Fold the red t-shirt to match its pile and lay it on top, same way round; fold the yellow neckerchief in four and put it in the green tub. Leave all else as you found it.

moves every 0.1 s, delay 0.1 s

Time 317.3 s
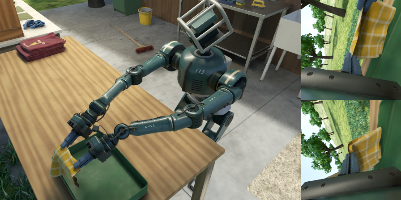C538 R407681406444534424527594522002e476660512 L424680384421534449527594522003e540658430

R499498504503501497500 L505498499502499496500
R500498505504501496500 L506498500504499495500
R502497506505501494500 L508498500505499493500
R502498507505502493500 L508499502505499492500
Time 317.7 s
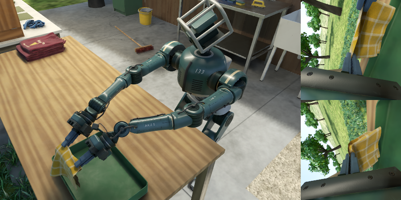C538 R409680407447541426533591526002e475658513 L425679385424542451533591527003e541656429

R502500508506502493500 L509500503505499492500
R503502508506501493500 L509502503506499492500
R504502508506501493500 L510502503506499492500
R504504509506501493500 L510503503506499492500
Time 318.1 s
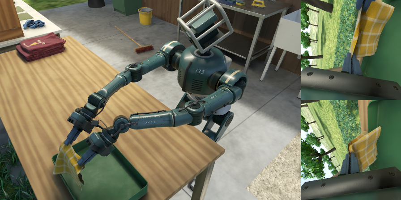C538 R411680409451552430542584533002e476655512 L428680387429554455543584534003e540654430

R504504508506501494500 L509504503505499493500
R503504508506501495500 L508505503504499494500
R502504507505501496500 L507504501504499495500
R501503506503501497500 L506502500503499496500
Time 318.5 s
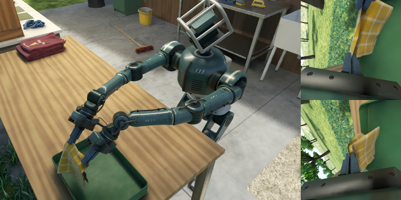C538 R414681411456560434549578539002e476654512 L431681389434563459549578539003e540653430

L504502499
hold
hold
hold
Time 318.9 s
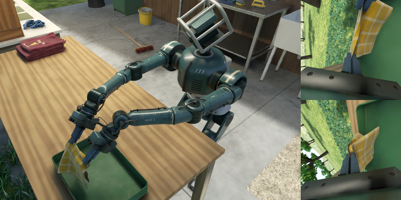C538 R414682411457562434550577540002e476654513 L431681390435564459550577540003e540652431

hold
hold
hold
R497500502 L502499497
R497498502 L502498497
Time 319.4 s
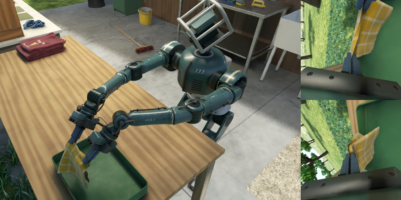C538 R414682411457562434550577540002e476653512 L431681390435564459550577540003e540652431

R498496503 L502496498
R498495503501502499500 L502495499
R498494503 L502493499
R499493502 L503493499
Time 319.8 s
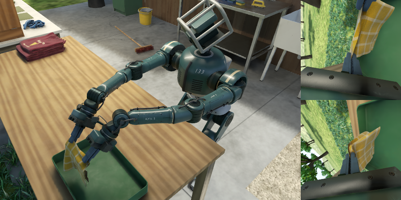C538 R415679411457562435551576539002e477652512 L431679390435564459550577540003e540651431

R499493502 L502493499
R498494501 L501494499500500500500
R498496501501501500500 L501495499
R499497501 L502497499
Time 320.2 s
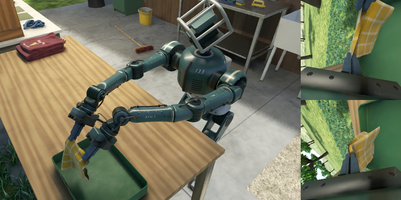C538 R415677411457563435551576540002e478650510 L432676390435564459550577540003e540650431

hold
L501500499
hold
hold
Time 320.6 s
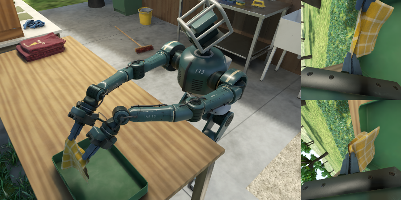C538 R415676412457563435551576540002e479650510 L432676390435564459550577540003e540650431

hold
hold
hold
hold
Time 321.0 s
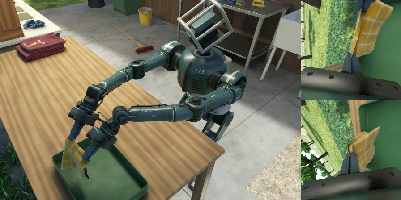C538 R415676411457563435551576540002e479650510 L432676390435564459550577540003e540650431

hold
hold
hold
hold
